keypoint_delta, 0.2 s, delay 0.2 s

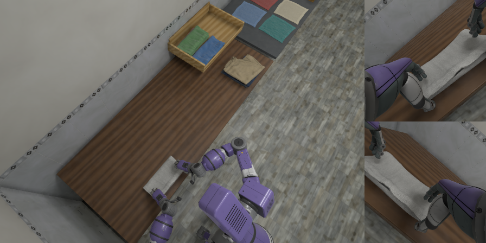R 27 1520 314, -2 100 2, -87 -3 50, 64, tips 15 7 125, 21 86 126, 4 87 126, -13 87 121. L -113 1520 140, -2 100 2, 70 3 -72, 64, tips 15 -7 124, 21 -87 126, 4 -87 125, -12 -87 122. Base. Camera 1583, 2 91 41, 100 -2 0

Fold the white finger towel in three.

R498518475500503503489498502t500499500i500501500m500500500r500500500 L520519508500502498498499508t500501500i500500500m500499500r500500500
